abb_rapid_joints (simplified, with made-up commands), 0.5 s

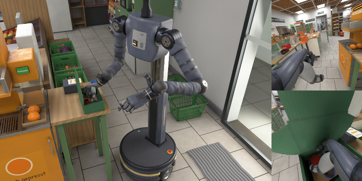R joints -6 13 -31 114 -37 -77 115, 468 -166 82, 56 23 -80, 39 -92 0, 36, tips 15 11 124, 15 82 125, 7 43 70, -10 41 61, -21 39 55. L joints -1 46 6 116 66 -49 15, 519 282 262, 26 -51 -82, -94 5 -33, 37, tips 15 -11 125, 15 -83 125, 6 -44 75, -10 -40 67, -22 -39 60. Torso joints 871. Base. Camera 1190 1035 1017, -60 -60 -54, -70 71 -1
T_ROB_R: MoveAbsJ [-6.4,13.2,-30.9,113.5,-36.8,-76.8,114.7], v10, fine, tool0;
T_ROB_R: g_MoveTo 36.4;
T_ROB_R: Set_thumb [14.7,11.1,124.4];
T_ROB_R: Set_index [15.1,82.0,125.3];
T_ROB_R: Set_middle [6.7,43.1,70.2];
T_ROB_R: Set_ring [-9.8,40.6,60.7];
T_ROB_R: Set_little [-21.3,39.2,55.2];
T_ROB_L: MoveAbsJ [-1.1,46.4,5.5,116.1,66.2,-49.3,15.2], v10, fine, tool0;
T_ROB_L: g_MoveTo 37.4;
T_ROB_L: Set_thumb [15.2,-10.7,124.6];
T_ROB_L: Set_index [15.2,-82.6,125.3];
T_ROB_L: Set_middle [6.0,-43.6,74.7];
T_ROB_L: Set_ring [-9.9,-40.2,66.6];
T_ROB_L: Set_little [-21.6,-39.0,59.9];
Set_torso [870.7];
Set_base [0.0,0.0,0.0];

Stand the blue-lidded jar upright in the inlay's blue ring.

T_ROB_R: MoveAbsJ [-2.4,17.9,-34.4,120.0,-29.9,-83.1,97.4], v80, fine, tool0;
T_ROB_R: g_MoveTo 37.1;
T_ROB_R: Set_thumb [14.9,10.8,124.4];
T_ROB_R: Set_index [15.1,82.1,125.2];
T_ROB_R: Set_middle [5.7,43.3,74.4];
T_ROB_R: Set_ring [-9.7,39.8,66.1];
T_ROB_R: Set_little [-21.3,40.2,58.2];
T_ROB_L: g_MoveTo 37.1;
T_ROB_L: Set_thumb [15.3,-10.3,124.6];
T_ROB_L: Set_index [15.4,-82.9,125.2];
T_ROB_L: Set_middle [6.0,-43.7,74.8];
T_ROB_L: Set_ring [-10.0,-40.6,65.9];
T_ROB_L: Set_little [-21.0,-39.7,59.3];
